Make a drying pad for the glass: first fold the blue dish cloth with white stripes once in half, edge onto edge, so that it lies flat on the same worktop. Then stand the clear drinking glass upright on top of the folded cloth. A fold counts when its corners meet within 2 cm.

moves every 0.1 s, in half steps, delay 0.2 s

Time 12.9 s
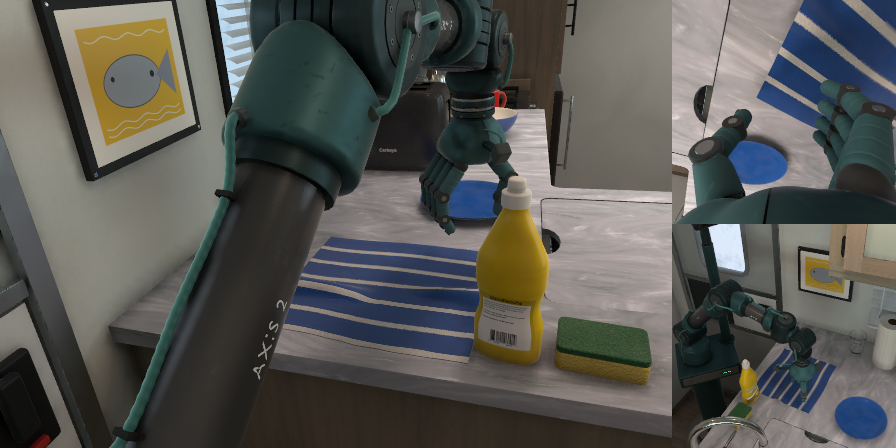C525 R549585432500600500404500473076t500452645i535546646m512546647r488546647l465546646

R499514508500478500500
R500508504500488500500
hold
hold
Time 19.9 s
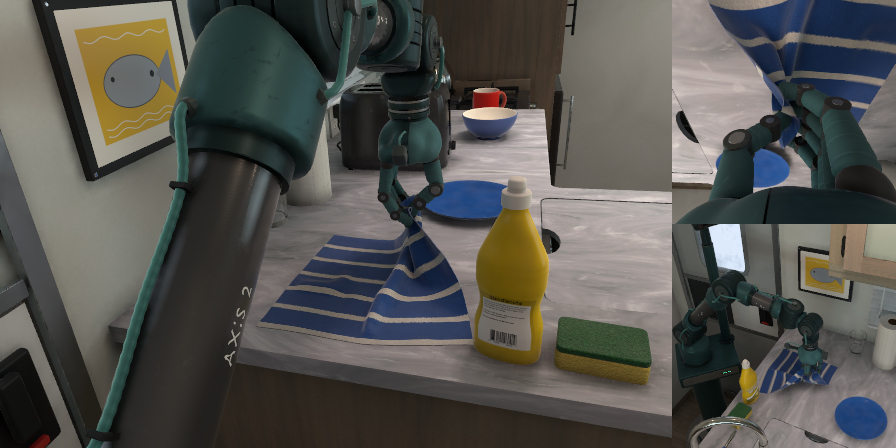C525 R526582437500600500404500530000t500499640i535502644m512511647r488512647l465501644

R463498518502534501500
R463498518502536501500t500511494i500499500l500499500
R465500516500536500500m500488495
R463498518500534500500r500487495
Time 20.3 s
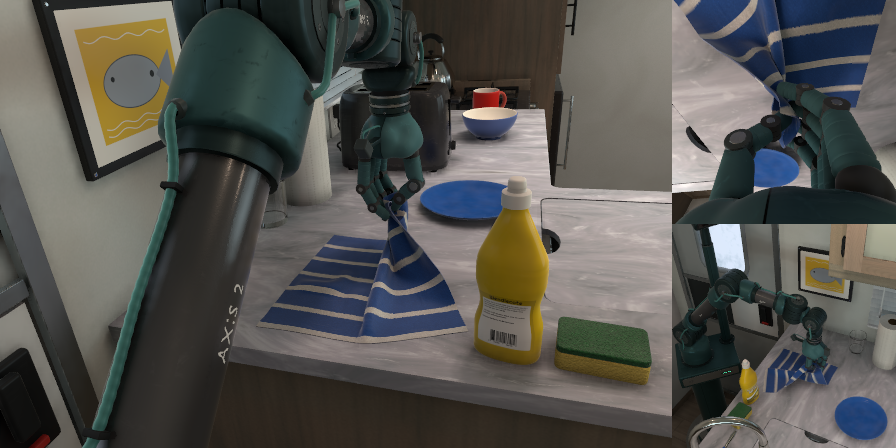C525 R518581440500600500416500553000t500500641i535501644m512511648r488512648l465501644

R467500517500530500500i500499499
R473500513500524500500
R481500510500518500500
hold
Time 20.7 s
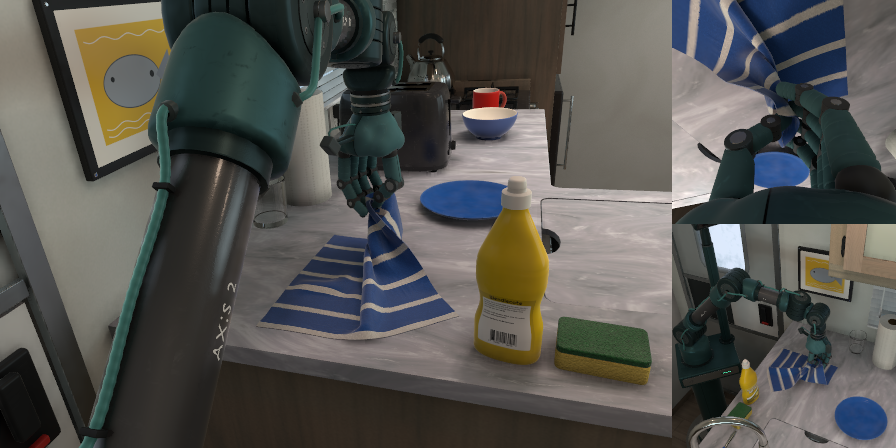C525 R512581443500600500427500568000t500500641i535500643m512511648r488512648l465500644

hold
hold
hold
hold
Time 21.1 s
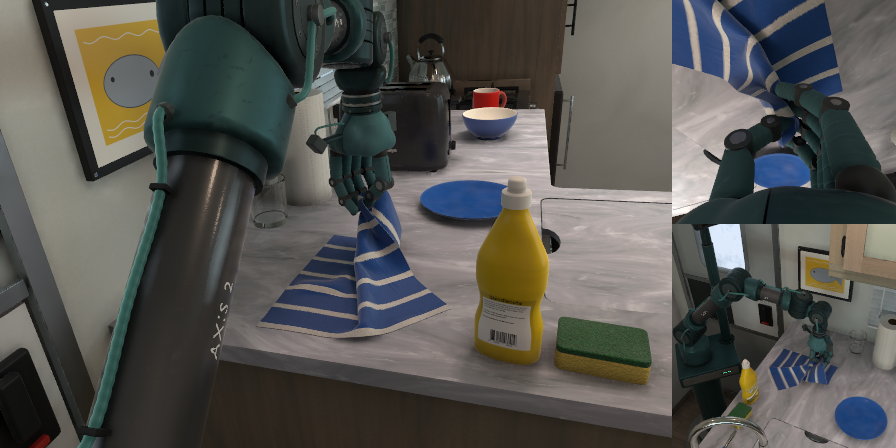C525 R510581444500600500431500573000t500500641i535500643m512511648r488512648l465500644

R500500500
R496504500500506500500
R492510503500514500500
R487516506500524500500
R486520507500528500500
R484520509500530500500
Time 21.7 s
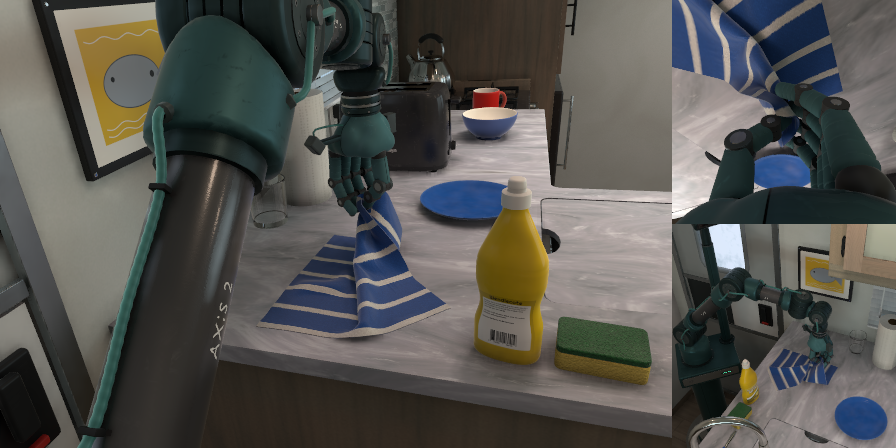C525 R510582444500600500435500576000t500500641i535500643m512511648r488512648l465500644

R484524509500530500500
R482532508500526500500
R479542509500522500500
R479548509
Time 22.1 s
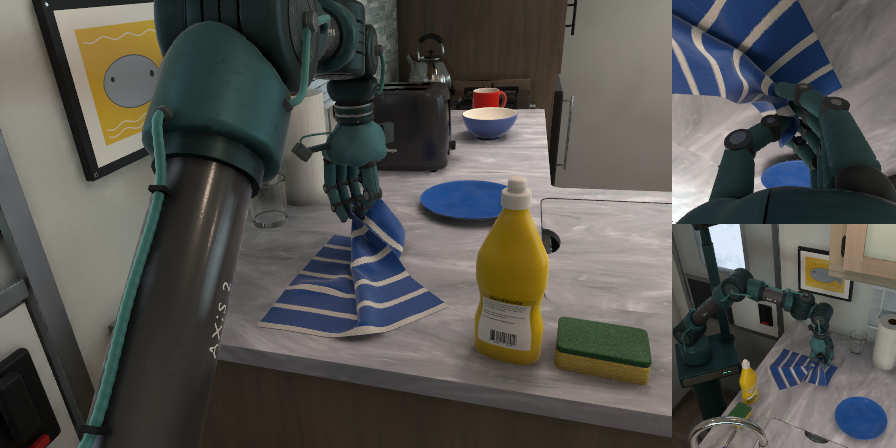C525 R506586446500600500452500588000t500500641i535500643m512511648r488512648l465500644

R481548510500506500500
R489542506
R494532504
R500518500
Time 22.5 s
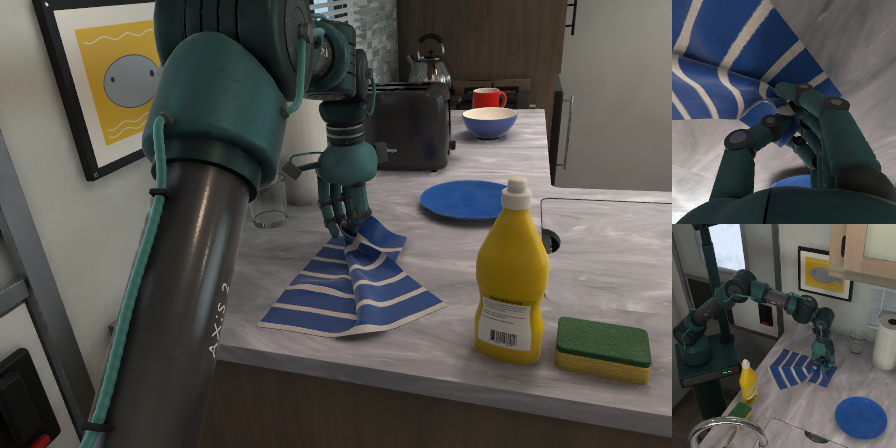C525 R502596448500600500459500591000t500500640i535500643m512511648r488512648l465500644

R500508500
hold
hold
R503502510
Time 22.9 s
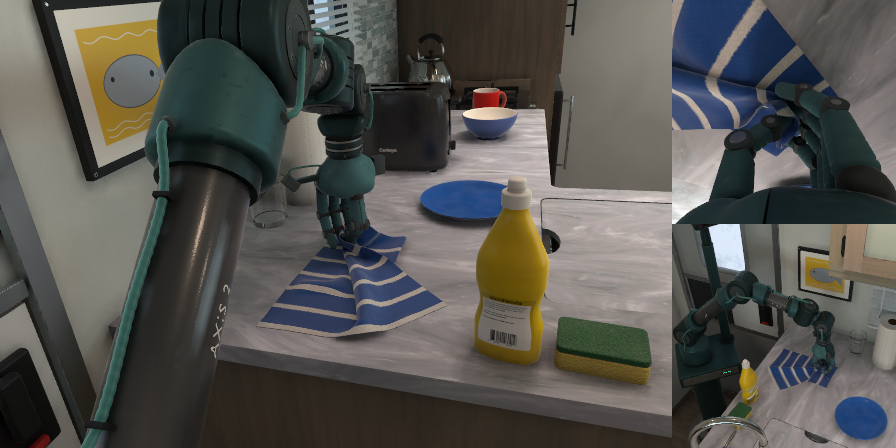C525 R502599448500600500459500591000t500500640i535500643m512511648r488512648l465500644

R505502519i500501501
R503502519t500500499i500509503m500497498r500497498l500509502
R500500511t500477504i500524505m500513500r500513500l500523504
R497500507t500462504i500529503m500524499r500524499l500529503
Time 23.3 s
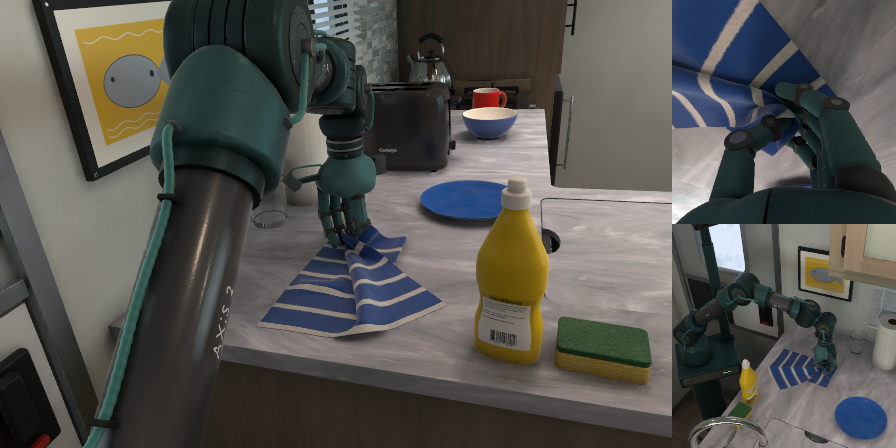C525 R503599450500600500459500591000t500499640i535504645m512512647r488512648l465504645

R498500506t500463503i500529501r500522499l500529501
R498500506t500472501m500516499r500516499
R498502506t500484499i500511499m500509499r500509499l500511499
R497502507t500492500m500505500l500505500
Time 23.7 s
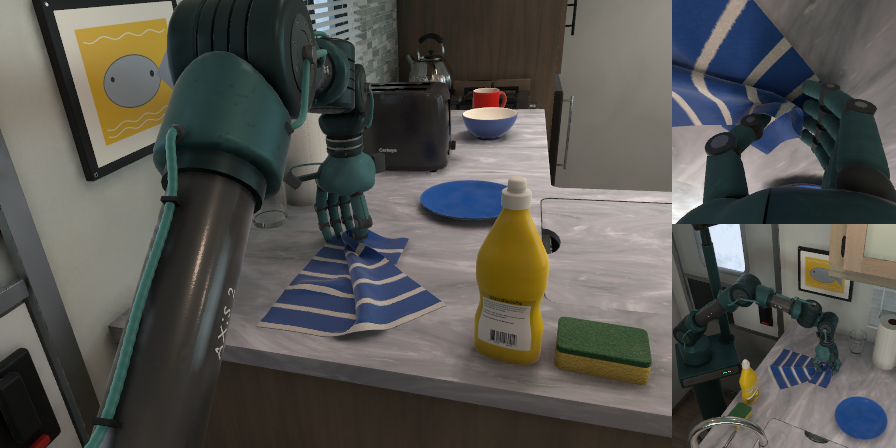C525 R503599451500600500459500591047t500468645i535533647m512533647r488533647l465533647

R498500506r500502500
R498498506t500498500i500501500
R498500506
R498502506
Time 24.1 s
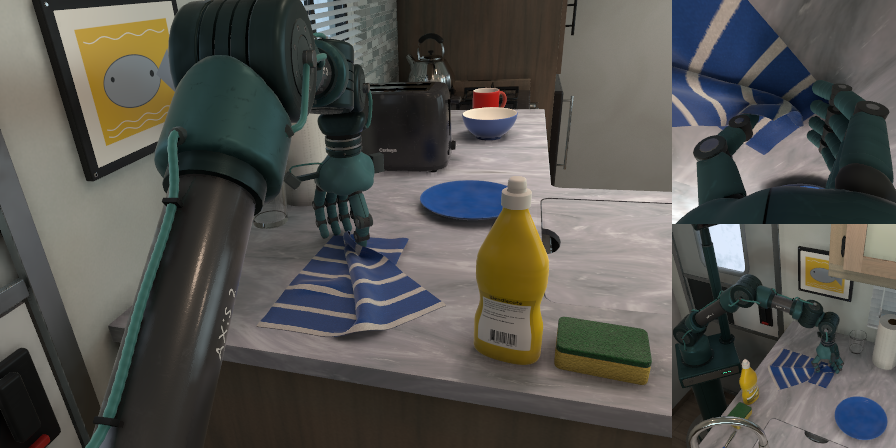C525 R502599453500600500459500591059t500461645i535537646m512538647r488538647l465538647

R498502506
R496500505
R496500505
R498500506
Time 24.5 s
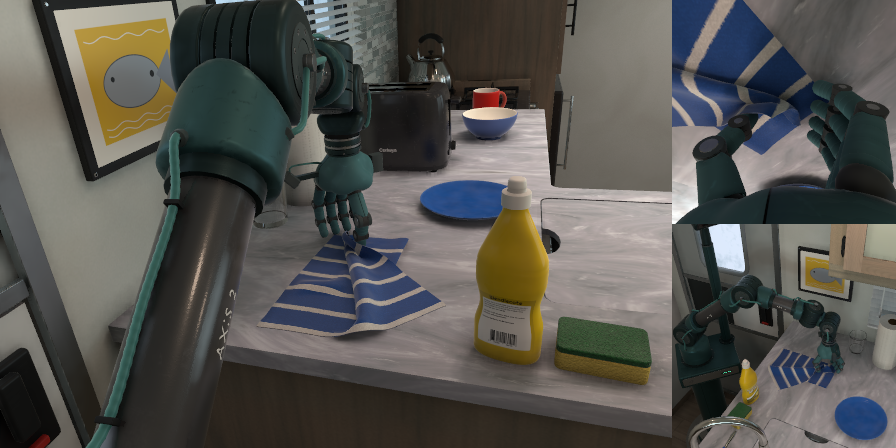C525 R501599454500600500459500591060t500460644i535538646m512538647r488538647l465538647

R498502506
R497500507
R498500506
R499500504
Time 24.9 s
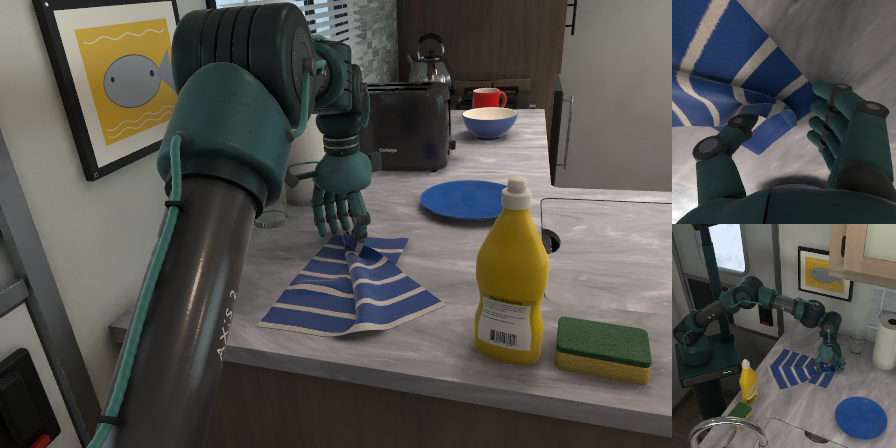C525 R501599455500600500459500591060t500460644i535538646m512538647r488538647l465538647

hold
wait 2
R487498506
R475492509
R475470509
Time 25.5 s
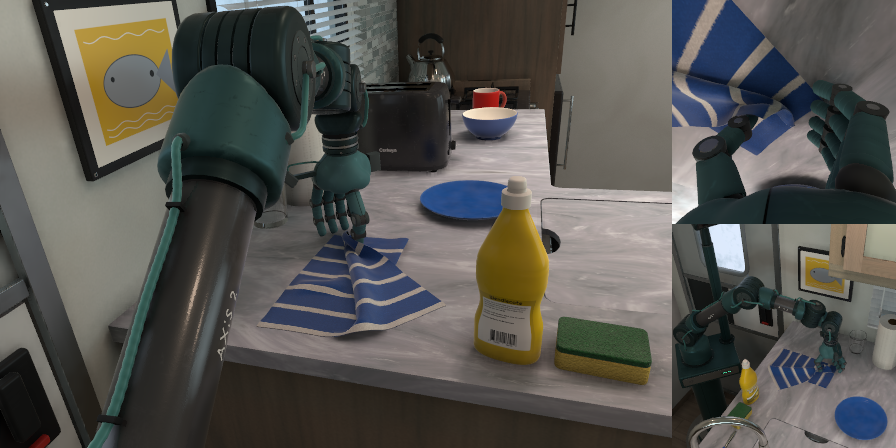C525 R501599455500600500459500591060t500460644i535538646m512538647r488538647l465538647

R489450500500498500500t500498500i500502500m500502500r500502500l500502500
R510442476500490500500t500495500i500506500m500505500r500505500l500505500
R526450450500480500500t500494500m500506500r500506500l500506500
R543468425500470500500
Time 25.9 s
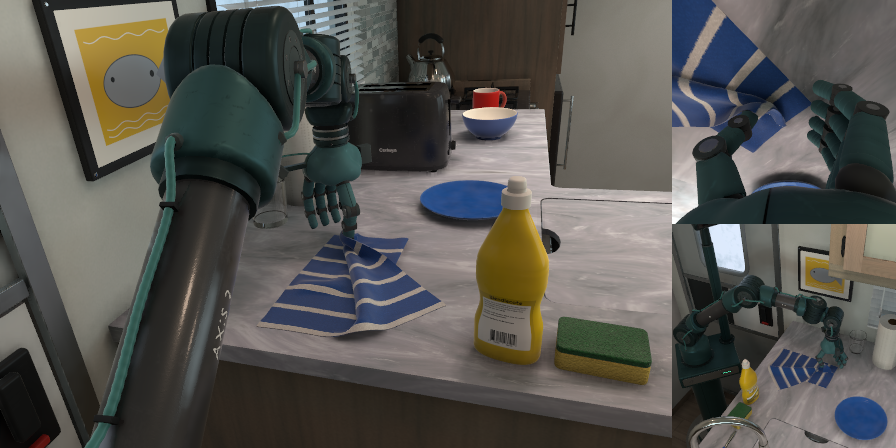C525 R497593456500600500458500591061t500459644i535538646m512539647r488539647l465539647

R550484412499466502500
R553496405499462502500
R556496404500462500500
R556496404500462500500
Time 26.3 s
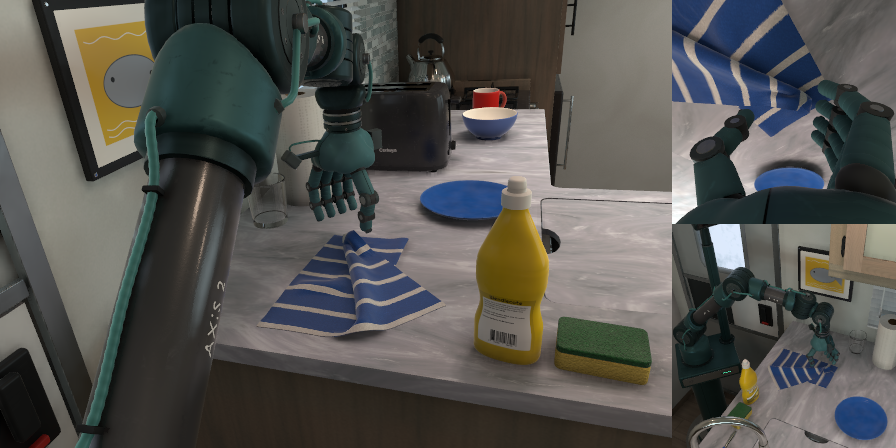C525 R507587439500600500438500579071t500455644i535543646m512544647r488544647l465544647

R555496406498462499500
R553498409498464499500
R547498415498466499500
R541498430500474500500
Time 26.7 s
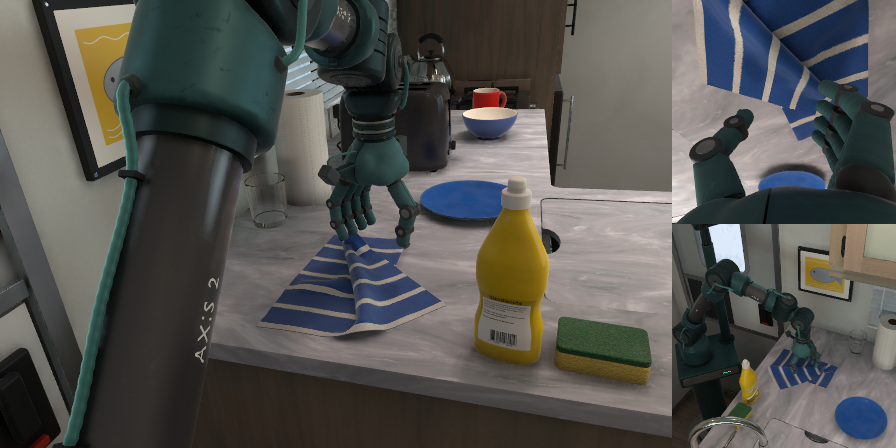C525 R516587423500600500422500563071t500454644i535543646m512544647r488544647l465544647

R528498451500480500500
R515498474
R504500491498496499500
R500500500
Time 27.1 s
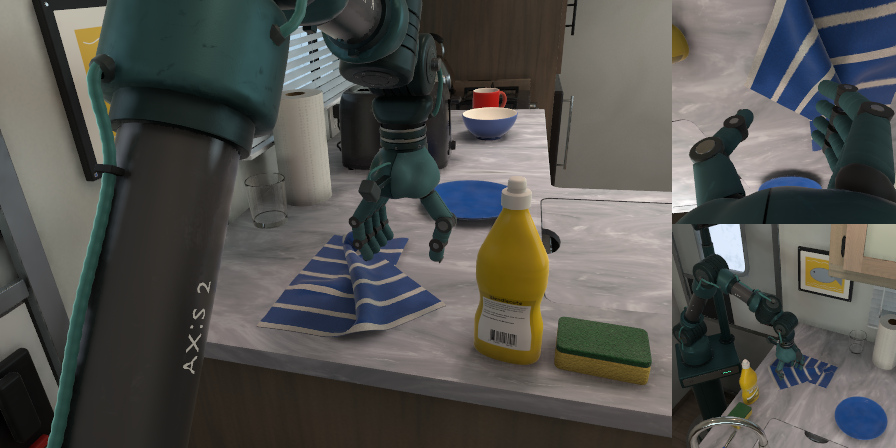C525 R523586411500600501413499549072t500454644i535543646m512544647r488544647l465544647

hold
hold
R499516497502500501500m500499500l500499500
R498532495501498503500
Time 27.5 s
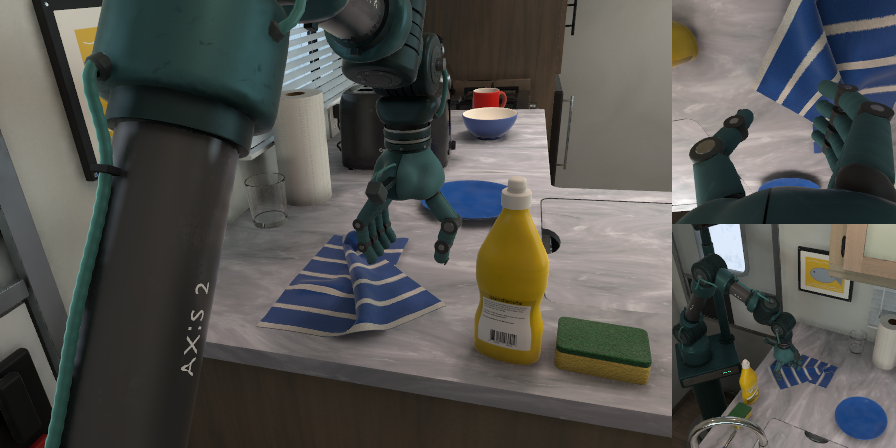C525 R523586410500600500412500548072t500454644i535543646m512544647r488544647l465544647

R497546492502496505500
R495550491502496505500
R497546490502496505500
R497538492503498503500
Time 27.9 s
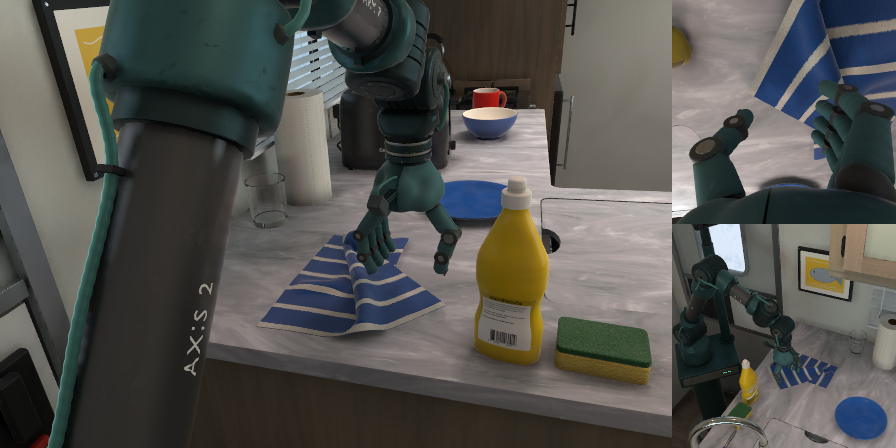C525 R522594409497600501411497546071t500454644i535543646m512543647r488544647l465543647

R500530496
R498528499
R500524500498498499500
R500518500
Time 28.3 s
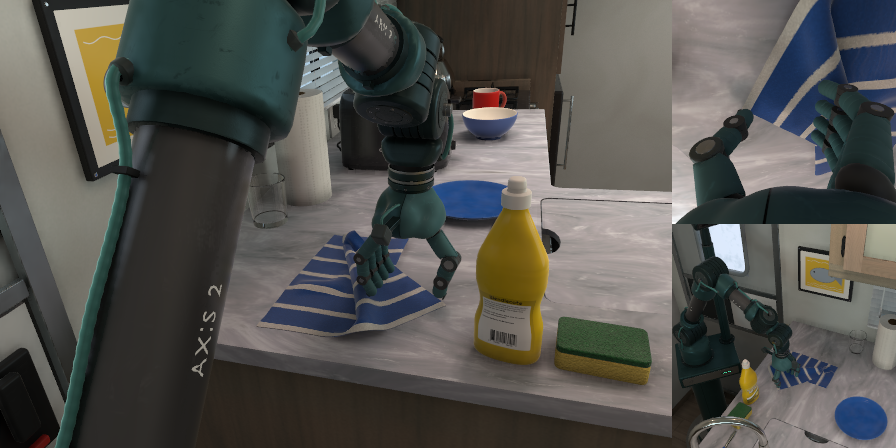C525 R522600408496600502411495545071t500454644i535543646m512543647r488544647l465543647

R500510500
hold
hold
hold
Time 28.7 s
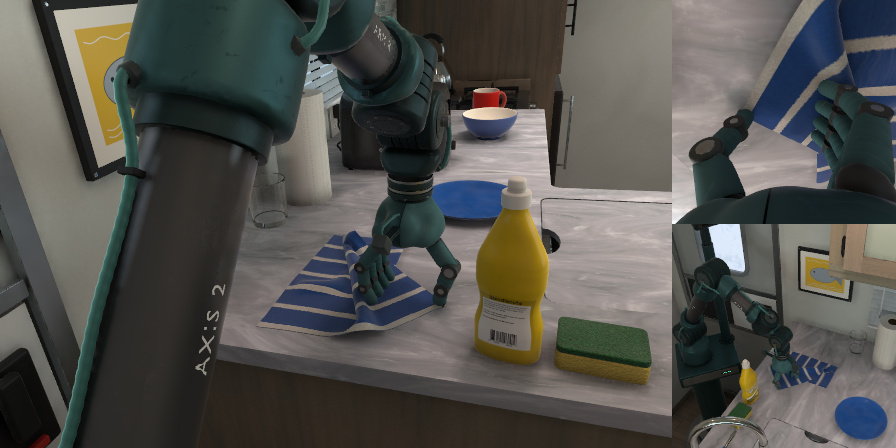C525 R522602408497600501411497545071t500454644i535543646m512543647r488544647l465543647

hold
R497508501503500503500t500501500
R497508503502500505500t500509500i500497500m500497500r500497500l500497500
R495506502502500505500t500517499i500493500m500494500r500493500l500494500
